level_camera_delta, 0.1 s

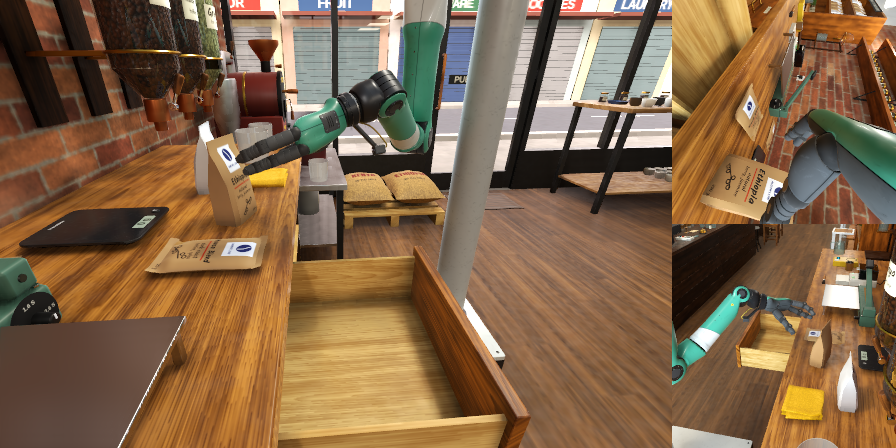R -135 156 626, -86 43 26, -32 -7 -95, 119, tips 21 -14 152, 30 130 154, 6 130 155. Camera 1182, 0 44 90, 100 1 0

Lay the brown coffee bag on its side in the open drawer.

R497525511509491508500t500500500i500500500m500500500
